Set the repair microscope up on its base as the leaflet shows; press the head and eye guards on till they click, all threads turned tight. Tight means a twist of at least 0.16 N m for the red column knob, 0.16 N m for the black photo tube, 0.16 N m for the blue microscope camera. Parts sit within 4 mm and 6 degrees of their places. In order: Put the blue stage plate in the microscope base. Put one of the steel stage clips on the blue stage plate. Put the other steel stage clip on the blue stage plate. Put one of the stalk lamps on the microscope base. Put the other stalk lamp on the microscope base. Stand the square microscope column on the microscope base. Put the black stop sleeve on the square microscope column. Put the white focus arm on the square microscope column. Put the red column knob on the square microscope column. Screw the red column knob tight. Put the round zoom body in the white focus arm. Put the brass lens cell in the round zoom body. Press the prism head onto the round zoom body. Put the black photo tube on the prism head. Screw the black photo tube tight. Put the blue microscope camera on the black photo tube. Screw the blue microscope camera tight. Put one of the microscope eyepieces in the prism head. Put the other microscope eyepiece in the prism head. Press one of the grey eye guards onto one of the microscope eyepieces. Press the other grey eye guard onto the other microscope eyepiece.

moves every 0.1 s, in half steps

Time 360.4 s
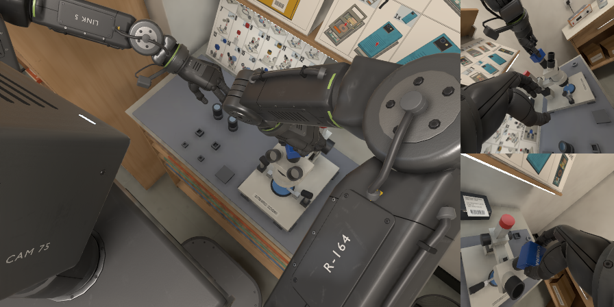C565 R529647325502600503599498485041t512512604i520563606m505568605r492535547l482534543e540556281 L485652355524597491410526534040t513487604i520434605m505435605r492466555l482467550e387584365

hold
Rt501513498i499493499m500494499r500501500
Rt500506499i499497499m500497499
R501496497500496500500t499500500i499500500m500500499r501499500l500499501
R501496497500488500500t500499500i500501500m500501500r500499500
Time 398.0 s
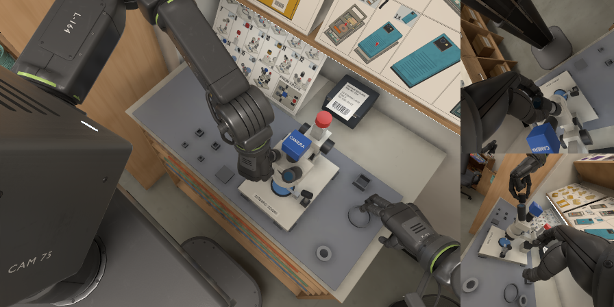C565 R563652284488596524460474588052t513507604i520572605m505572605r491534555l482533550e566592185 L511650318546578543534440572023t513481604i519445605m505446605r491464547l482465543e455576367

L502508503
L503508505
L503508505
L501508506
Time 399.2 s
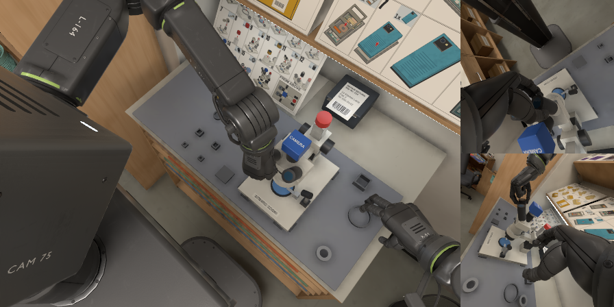C565 R563652284488596524460474588052t513507604i520572605m505572605r491534555l482533550e566592185 L513654320546578543534440572023t513481604i519445605m505446605r491464547l482465543e456579367

Lt502478494m500512495
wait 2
R492520498496490498500t500496500i500504500m500504500 Lt501489498i499505499m500506498
R488544496493478497500 Lt500500499i499500500m499500500
R482570494491464494500i500503500e528508549 Lt500501500i500499500m500499500e502502499
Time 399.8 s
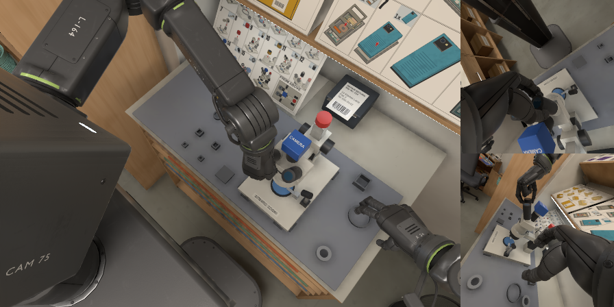C565 R562657283488597521453476585058t513504604i520575605m505575605r491534555l482533550e567592187 L513654320546577543534440572025t513483604i519445605m505445605r491464547l482465543e456579367

R480588494490456492500e530522561 Lt500501500i500498500m500498500e502502499
R476606491489448490500e530534573 L497498499t500501500i500498500m500498500
R473614491488444488500 L493494497t500502500i500497500m500497500
R470620490488442488500 L484478489t500505500i500493500m500492500r500502502l500501503
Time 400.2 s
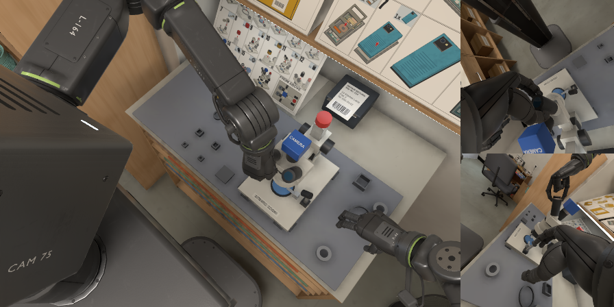C565 R558675282488599511429484568060t513504604i520576605m505576605r491534555l482533550e573596199 L513654320546578543534440572030t513485604i519442605m505442605r491464547l482465543e456579367

R469620488489442486500 L475462478t500503500i500493500r500501503
R469618488491442485500e517544593 L466450471t500501500r500502506l501502505
R471614487492444484500e510544590 L464446473497496499500r500500504l500500503
R474602488493450485500e505544584 L461460493486478499500r500500502l500500503
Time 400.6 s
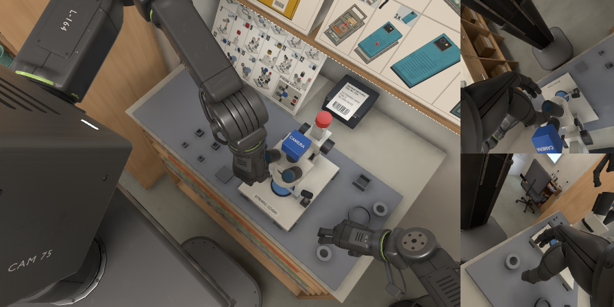C565 R554693280493600503411493544060t513504604i520576605m505576605r491534555l482533550e576604214 L509647316546578543533440573038t513487604i519436605m505435605r491466552l482467547e454575367

R478586490496458486500e500540568 L461476521473458498500r500500502l500500501
R482566494498468489500e497532553 L460492546460442496500l501500501
R486548497499476491500 L461502559456434497500l501500501e375538537
R490526499499486494500 L461506563455430495500r500500502e369538527
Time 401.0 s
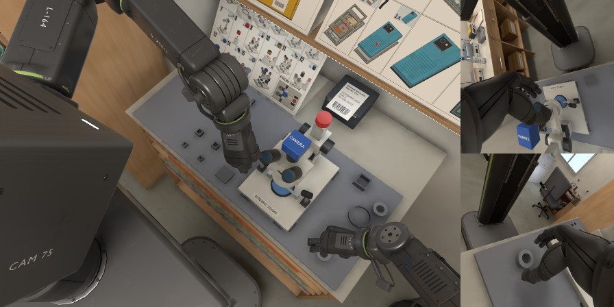C565 R551707279500600500403500523060t513504604i520576605m505576605r491534555l482533550e576610224 L501645323533586538504458591038t513486604i519435605m505435605r491466554l482467549e438578372

R493512497 L464510564455430495500l500500501
L464512564455430495500
L466512563455430495500
L465512566455430495500
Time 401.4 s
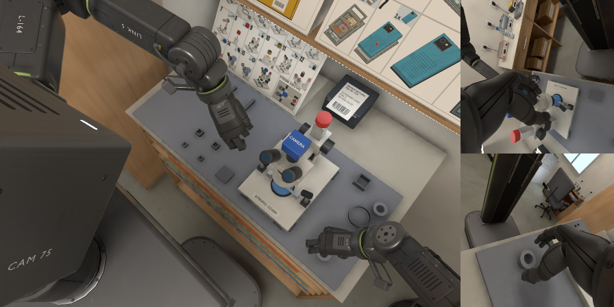C565 R551708278500600500402501522060t513504604i520576605m505576605r491534555l482533550e576610225 L496647332523594527469481593038t513486604i519435605m505435605r491466555l482467550e416585374

L466514568455430492500
L465514569455430492500
L464514567455430492500
L464514567455430492500
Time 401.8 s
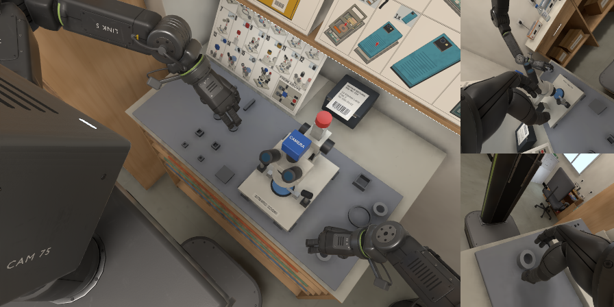C565 R551708278501600500402501522060t513504604i520576605m505576605r491534555l482533550e576610225 L491649344520598509434506574038t513486604i519435605m505435605r491466555l482467550e397592370

L464514564458432493500
L467514558463438492500
L473512547468448494500
L483508529479466496500
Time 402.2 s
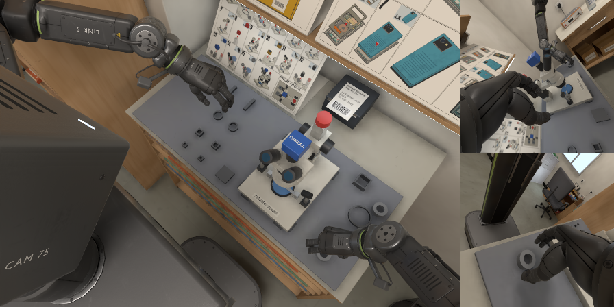C565 R551708278501600500402501522060t513504604i520576605m505576605r491534555l482533550e576610225 L485652354524597493411525539038t513486604i519435605m505435605r491466555l482467550e384595364

hold
L498500504
hold
hold
hold
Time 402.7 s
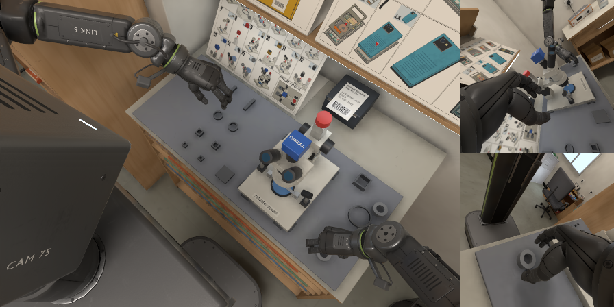C565 R551708278501600500402501522060t513504604i520576605m505576605r491534555l482533550e576610225 L484652356524597491410526534038t513486604i519435605m505435605r491466555l482467550e383595363

hold
hold
L501498494
hold
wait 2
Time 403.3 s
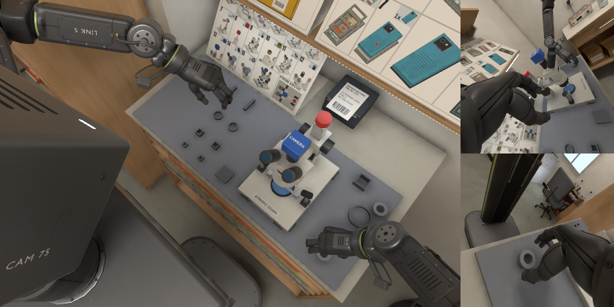C565 R551708278501600500402501522060t513504604i520576605m505576605r491534555l482533550e576610225 L485652355524597491410526534038t513486604i519435605m505435605r491466555l482467550e383595363

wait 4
R499514498t500505500i500496500m500495500
R500526496501498502500
R500532496t500505500i500496500m500495500
R500530496501500502500t500505500i500496500m500495500
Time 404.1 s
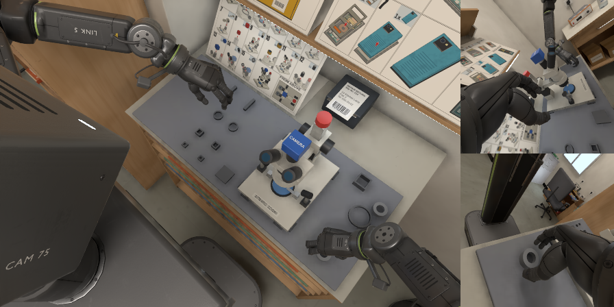C565 R551711278500600500402500521051t513508604i520572605m505571605r491534555l482533550e575613226 L485652355524597491410526534038t513486604i519435605m505435605r491466555l482467550e383595363

R501520497t500504500i500496500m500495500
Rt500504500i500495500m500495500
Rt500504500i500495500m500495500
Rt500504500i500495500m500495500
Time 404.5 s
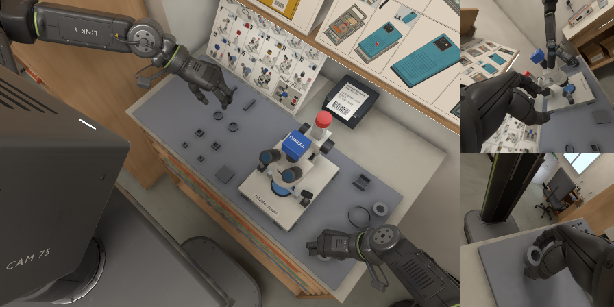C565 R551714278499600500402499521041t513512604i520567605m505565605r491534555l482533550e575615227 L485652355524597491410526534038t513486604i519435605m505435605r491466555l482467550e383595363

Rt500504500i500495500m500495500
Rt500504500i500495500m500495500
Rt500504500i500494500m500495500
Rt500499500i500494500m500500499
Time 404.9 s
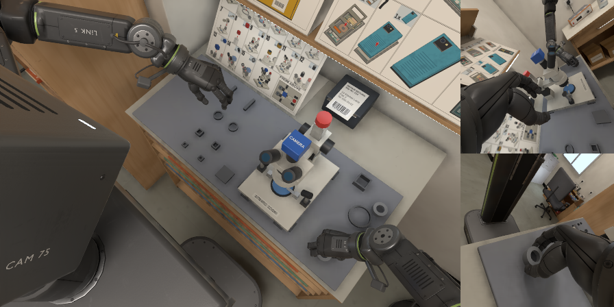C565 R551714278500600500402500521034t513515605i520561606m505561606r491534555l482533550e575615227 L485652355524597491410526534038t513486604i519435605m505435605r491466555l482467550e383595363

Rt500505499i500498499m500498499
Rt501514497i499495498m500494498r500500498l500500499
Rt502521495i499493498m500491497l500500498
Rt501516497i499494499m500493498r500500497
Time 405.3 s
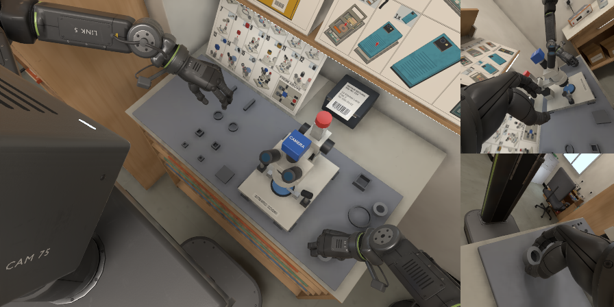C565 R551714278500600500402500521031t513516604i520560605m505560605r491534554l482533549e575615227 L485652355524597491410526534038t513486604i519435605m505435605r491466555l482467550e383595363

Ri499492499m500492498l501500498
R499494498t501515497r500500498l501500498
R499474498502496496500t501516497r500500498
R496448498506492494500r500500498l500500498
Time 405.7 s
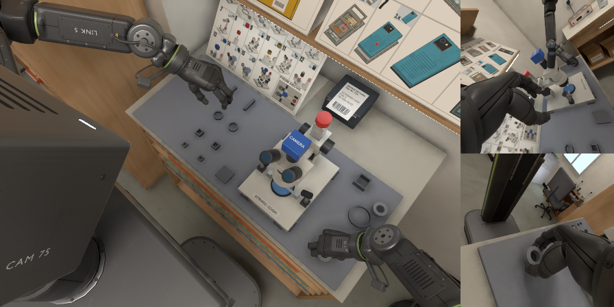C565 R551713278500600500402500521031t513516604i520560606m506560605r492534552l483533546e575614226 L485652355524597491410526534038t513486604i519435605m505435605r491466555l482467550e383595363

R494420499510484489500t501517496i499491498r500500498l500500498
R493398500514478484500t501518496m499491497r500500498
R489382502515474479500t501520495i499490497m499490496r500500498l500500498
R484372505516472476500i499489497r500501498l500501499
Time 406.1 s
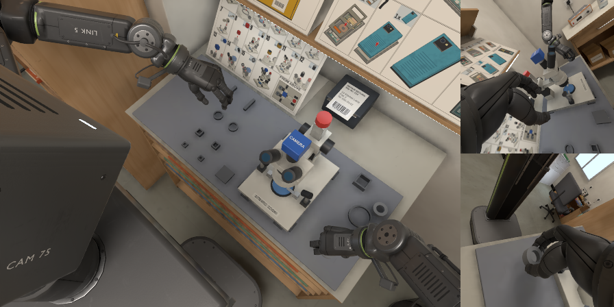C565 R551697278508599508401508510031t513517604i520560605m505559605r492534549l482533544e577604220 L485652355524597491410526534038t513486604i519435605m505435605r491466555l482467550e383595363

R477368509516470476500t502521495l500501499
R473368514515470474500i499490498
R466372521514470473500
R458376528514470473500
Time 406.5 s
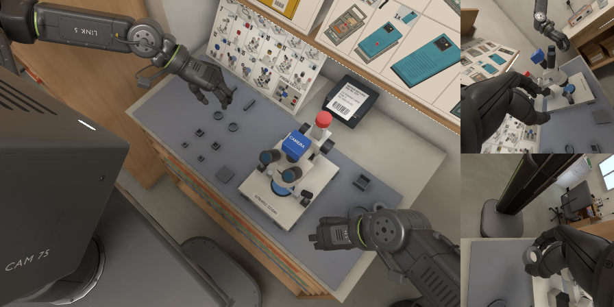C565 R547675281521596520403522494031t513516604i520560605m505559605r492535548l482534543e577593214 L485652355524597491410526534038t513486604i519435605m505435605r491466555l482467550e383595363

R448382534511470472500m500491497r500501499l500501499e503436531
R441386541511468472500e499432559
R430398547508470471500
R423410554508470471500
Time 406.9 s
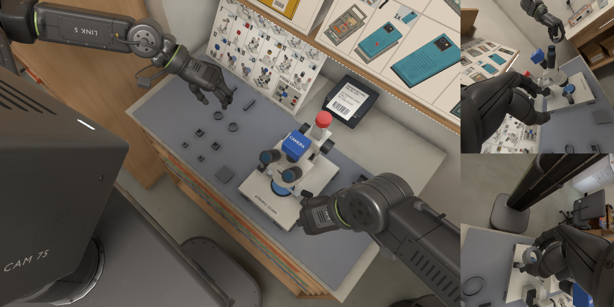C565 R538655289532590531410539479031t513517604i520560605m505559605r492536547l482535543e577582221 L485652355524597491410526534038t513486604i519435605m505435605r491466555l482467550e383595363

R416432558507472472500
R415456561506472475500
R426480559505476478500e464460630
R441496553505480481500e463472612
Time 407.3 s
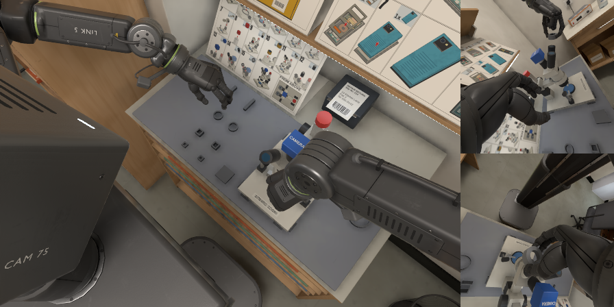C565 R525646300540583539422553467031t513517604i520560605m505559605r492536547l482535543e573573243 L485652355524597491410526534038t513486604i519435605m505435605r491466555l482467550e383595363

R464510541503486486500e472488581
R483518529
hold
R500508504502498499500 L501498494
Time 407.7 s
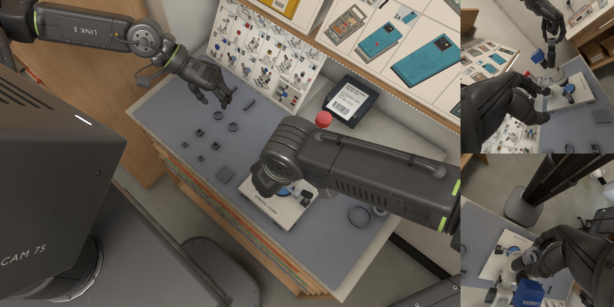C565 R521648306543580542428558463031t513517604i520560605m505559605r492536547l482535543e569571254 L485652355524597491410526534038t513486604i519435605m505435605r491466555l482467550e383595363

hold
hold
hold
Rt500521494
hold
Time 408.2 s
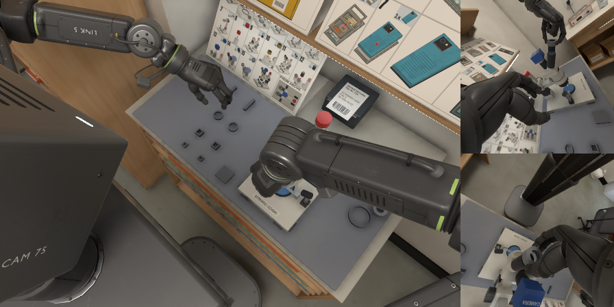C565 R521648306543579543428559463031t513517604i520560605m505559605r492536547l482535543e569572255 L485652355524597491410526534038t513486604i519435605m505435605r491466555l482467550e383595363

R502500496
hold
hold
hold
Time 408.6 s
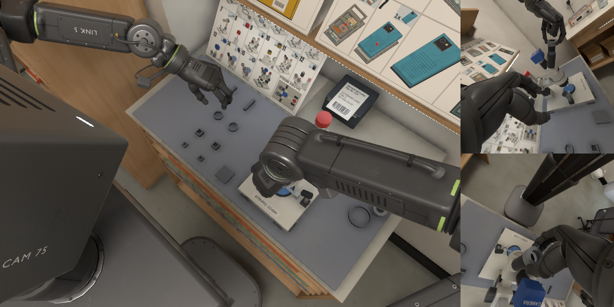C565 R521648306543579543428559463030t512517604i520560605m505560605r492536547l482535543e569572254 L485652355524597491410526534038t513486604i519435605m505435605r491466555l482467550e383595363

hold
Rt502520495i498489497
hold
hold
R502500496498500501500
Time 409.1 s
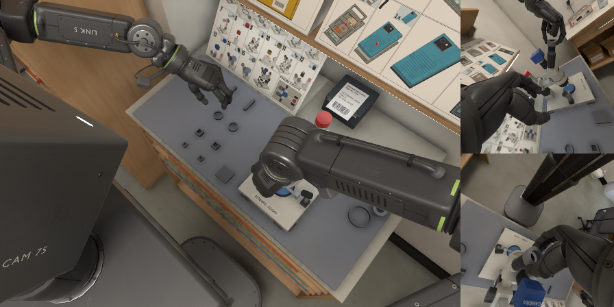C565 R521648306543580543428559463030t512517604i519560605m505560605r492536547l482535543e569572254 L485652355524597491410526534038t513486604i519435605m505435605r491466555l482467550e383595363

R504500500499500503500
R506502501
R506504501
R504506500
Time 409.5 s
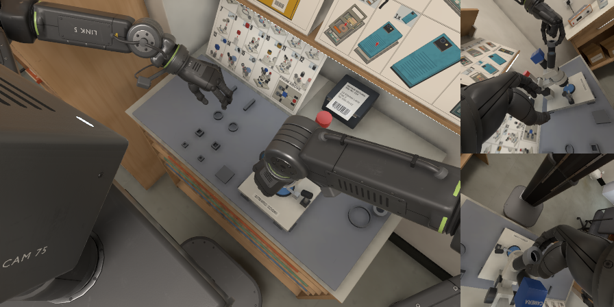C565 R522649307542580543427558463030t512517604i519560605m505560605r492536547l482535543e570572254 L485652355524597491410526534038t513486604i519435605m505435605r491466555l482467550e383595363

R503506501
R503506501
R504506502
hold
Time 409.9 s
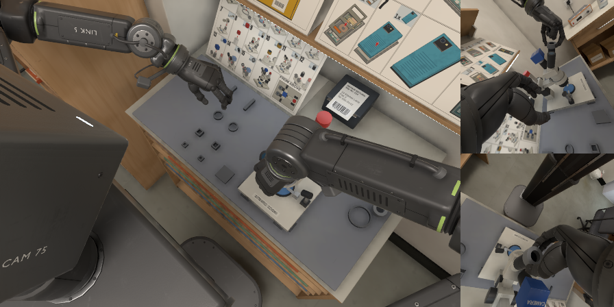C565 R522650308542580543427558463030t512517604i519560605m505560605r492536547l482535543e570573254 L485652355524597491410526534038t513486604i519435605m505435605r491466555l482467550e383595363

R502502499
hold
hold
R501502497t504530490i498485496m500485495
R502506499t505535486i498482494m500483493
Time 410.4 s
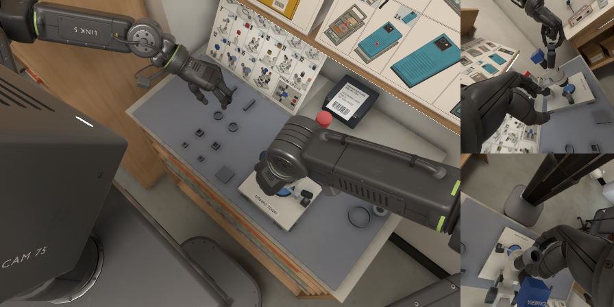C565 R522650308542580543427558463030t512517604i519560605m505559605r492536547l482535543e570574254 L485652355524597491410526534038t513486604i519435605m505435605r491466555l482467550e383595363

R506508501t505536486i498480494m500481493
R507510503m500482493
R509512504t504537485
R510514505
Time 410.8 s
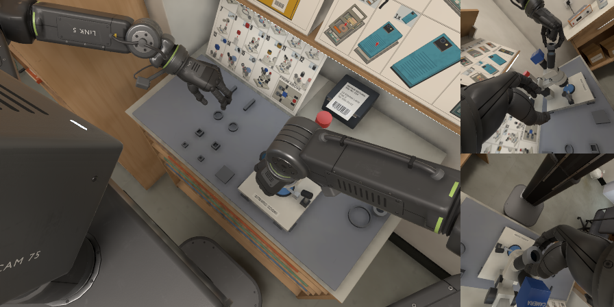C565 R522651308542580543427558463030t513517604i519559605m506558604r492536547l482535543e570574254 L484652355524597491410526534038t513486604i519435605m505435605r491466555l482467550e383595363

R511516507
R512516509
hold
R510512505
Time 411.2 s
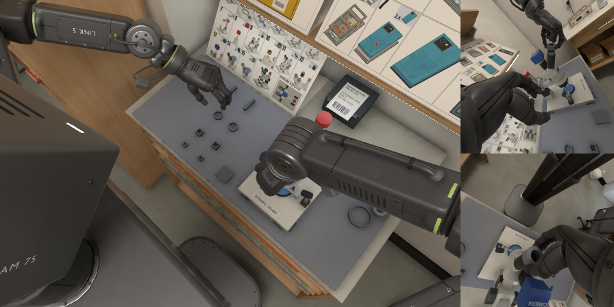C565 R523652308542580543427558463030t513516604i519559605m506558604r492536547l482535543e570575255 L484652355524597491410526534038t513486604i519435605m505435605r491466555l482467550e383595363

R507508503
R506502501
R502498499
R500494496
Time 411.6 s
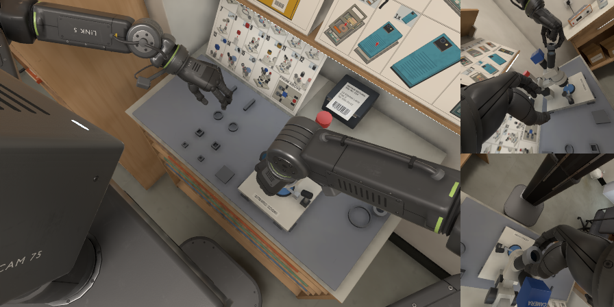C565 R523651308542580543427558463030t513516604i519559605m506558604r492536547l482535543e570574254 L485652355524597491410526534038t513486604i519435605m505435605r491466555l482467550e383595363

hold
hold
R500498496500500500500
hold
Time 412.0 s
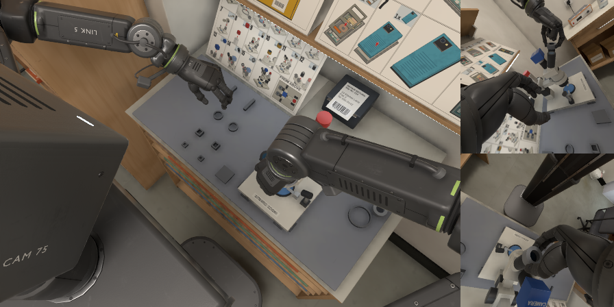C565 R523651308542580543427558463030t513517604i519559605m506558605r492536547l482535543e570574254 L485652355524597491410526534038t513486604i519435605m505435605r491466555l482467550e383595363

hold
hold
Rt501520495i499490498m499491497
R501500497t500499500i500499500m500499500
Ri500501500m500501500
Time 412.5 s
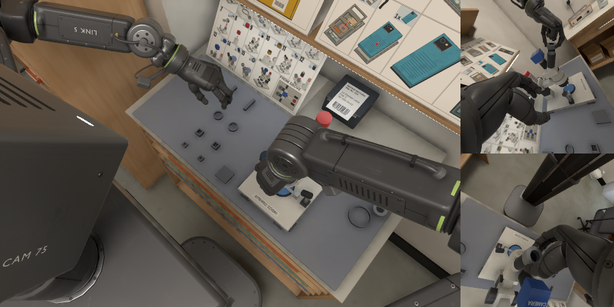C565 R523651308542580542427558463031t513516605i520560606m505559605r492536547l482535543e570574254 L485652355524597491410526534038t513486604i519435605m505435605r491466555l482467550e383595363

R501498497t500499500i500502500m501502500
R500498496t500499500i500502500m500502500
Rt500498500i500503500m500503500
R498496497t500493500i500508500m500509500r500500502l500499503
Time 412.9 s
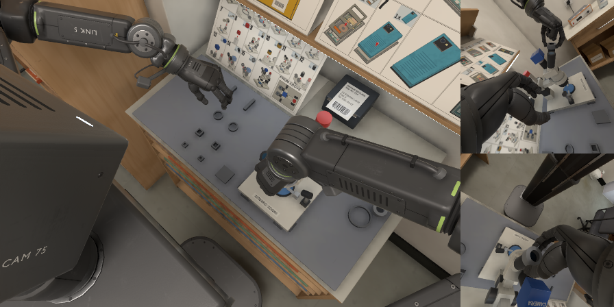C565 R523651308542580542427558463036t513513605i520562606m506562605r492536547l482535543e570574254 L485652355524597491410526534038t513486604i519435605m505435605r491466555l482467550e383595363

R498496497t500490500i500513500m500513500r500499503
R497496495t500490500i500512500m500512500r500498504l501498505
R496494493t500494500i500507500r500499504l500500503
R490482487r500500503
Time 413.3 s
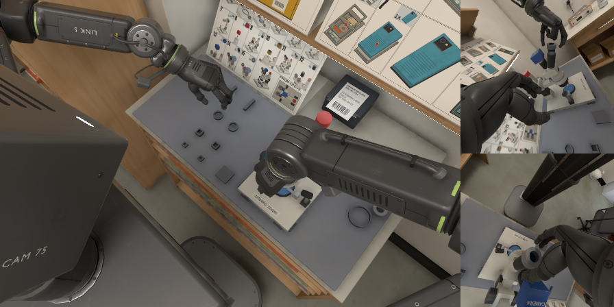C565 R522650307542580542427558463059t513503605i520575606m506575605r492534551l482533547e570574254 L485652355524597491410526534038t513486604i519435605m505435605r491466555l482467550e383595363

R485466479r500500503l500500501
R479456473l500500501e494470490
R481456469498502501500t500501500l500500501e495468484
R502476468499510506500r500500502l500500501
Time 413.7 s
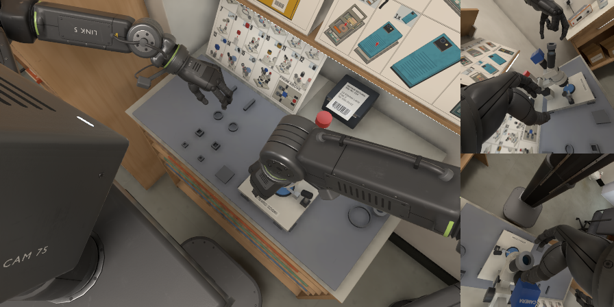C565 R519644304542580543427558463061t513502605i520576606m506575605r492534554l482534548e569569252 L485652355524597491410526534038t513486604i519435605m505435605r491466555l482467550e383595363

R527500467498518508500l501499502
R555524467498528513500
R574542464499538517500
R590556464498546520500
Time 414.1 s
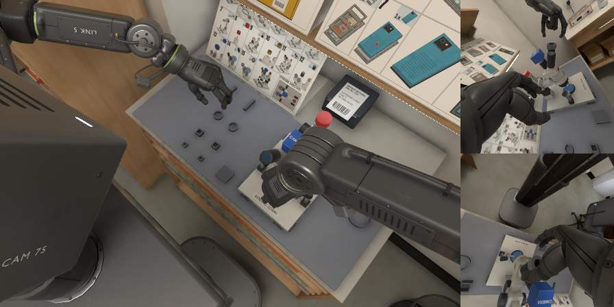C565 R524645299542583537420553471060t513503605i520576606m506575605r492534556l482533550e574573241 L485652355524597491410526534038t513486604i519435605m505435605r491466555l482467550e383595363

R598564461497550523500e526558390
R603570461499552524500e515556395
R606572463499554524500
R608576469499554524500
